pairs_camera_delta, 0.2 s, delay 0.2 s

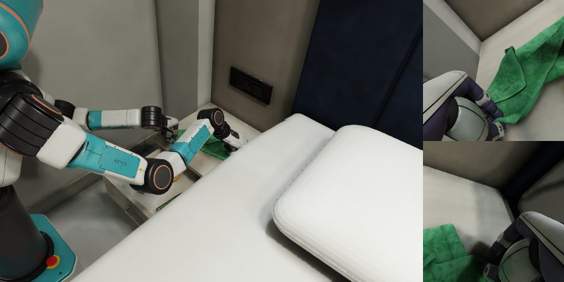R 90 51 1261, -5 72 69, 99 -2 10, 0, tips 15 38 122, 21 53 120, 3 51 124, -13 51 120, -29 53 107. L -159 -8 1313, -3 70 71, -36 66 -66, 0, tips 15 -38 123, 21 -54 121, 4 -51 124, -12 -47 119, -28 -50 106. Camera 1035, 4 -73 -69

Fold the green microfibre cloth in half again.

R: position x=-2 y=-13 z=-12 grip=+39 thumb thumb_x=+0 thumb_y=-18 thumb_z=+0 index index_x=+0 index_y=+22 index_z=+2 middle middle_x=+1 middle_y=+23 middle_z=-1 ring ring_x=+0 ring_y=+24 ring_z=+0 little little_x=+0 little_y=+22 little_z=+1 | L: position x=+0 y=+1 z=+1 rotation rx=-0.1 ry=+0.0 rz=+0.0 thumb thumb_x=+2 thumb_y=-16 thumb_z=-7 index index_x=-1 index_y=+8 index_z=-3 middle middle_x=+0 middle_y=+6 middle_z=-3 ring ring_x=+0 ring_y=-1 ring_z=+0 little little_x=+0 little_y=+0 little_z=+0
